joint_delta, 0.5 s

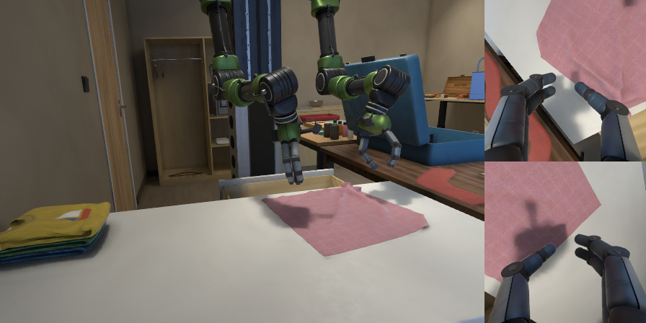R joints -5 8 87 20 -104 37, 553 -156 917, 40 -4 -92, 76 -54 36, 28, tips 0 -23 145, 12 23 147, -12 22 147. L joints -6 6 89 24 -103 38, 538 129 917, 41 -4 -91, -77 -55 -32, 28, tips 0 23 146, 12 -22 147, -12 -22 147. Torso joints 778. Base. Camera 1226 -517 1149, -92 30 -24, 32 95 -4

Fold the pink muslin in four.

R500500501500499500499t500499500i500500500m500500500 L500501500500500501499t500500500i500500500m500500500 T475 B500500500
